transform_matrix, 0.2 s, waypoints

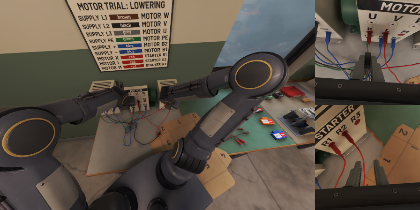R 358 -353 193, 23 -41 -88, -88 -48 0, 24. L 499 -103 212, 43 -19 -88, -41 -91 0, 11. Base. Head -31 52. Camera 37 -41 749, 53 -32 -78, -52 -85 0
right matrix: 0.420 -0.879 0.227 0.358 -0.775 -0.477 -0.414 -0.353 0.473 -0.002 -0.881 0.193; gripper: 0.024
left matrix: 0.804 -0.410 0.432 0.499 -0.363 -0.912 -0.190 -0.103 0.472 -0.004 -0.882 0.212; gripper: 0.011
base: 0.000 0.000 0.000
head: -0.550 0.899

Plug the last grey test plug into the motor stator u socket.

right matrix: 0.182 -0.979 0.088 0.284 -0.864 -0.202 -0.461 -0.437 0.469 0.008 -0.883 0.203
left matrix: 0.802 -0.407 0.437 0.536 -0.359 -0.913 -0.191 -0.124 0.477 -0.003 -0.879 0.200; gripper: 0.000
base: 0.001 0.000 0.000
